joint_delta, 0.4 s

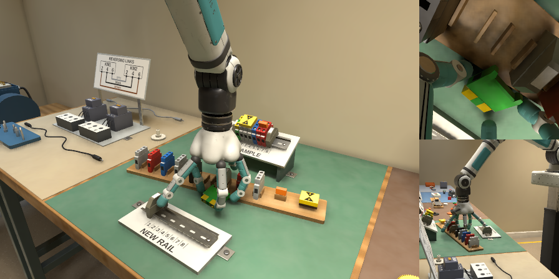R joints 14 60 83 0 41 107, 630 -138 872, -7 1 -100, -50 -87 3, 64, tips 0 -40 147, 112 -36 129, 24 32 147, -24 32 146, -112 -36 130. Torso joints 812. Camera 144 -244 1220, 89 21 -41, 23 -97 -1

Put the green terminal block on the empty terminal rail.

R500499501500499500486t500507500i500500500m496495500r504495500l500500500
